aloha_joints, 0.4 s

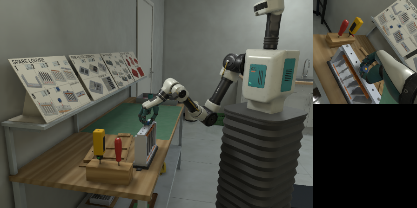R joints 12 15 119 0 -90 17, 474 -326 198, 10 -8 -99, 96 -27 12, 15, tips 15 35 123, 26 61 125, 5 69 126, -9 40 59, -19 35 60. Torso joints 446. Base. Camera 1118 667 580, -56 -80 -23, -82 57 2
[0.213, 0.256, 2.082, -0.008, -1.574, 0.294, 0.15, 0.015, 0.035, 0.123, 0.026, 0.061, 0.125, 0.005, 0.069, 0.126, -0.009, 0.040, 0.059, -0.019, 0.035, 0.060, 0.446, 0.000, 0.000, 0.000]

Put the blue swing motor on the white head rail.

[0.205, 0.254, 2.072, -0.011, -1.559, 0.293, 0.00, 0.020, 0.068, 0.106, 0.022, 0.045, 0.119, 0.005, 0.048, 0.118, -0.010, 0.040, 0.058, -0.018, 0.035, 0.060, 0.446, 0.000, 0.000, 0.000]
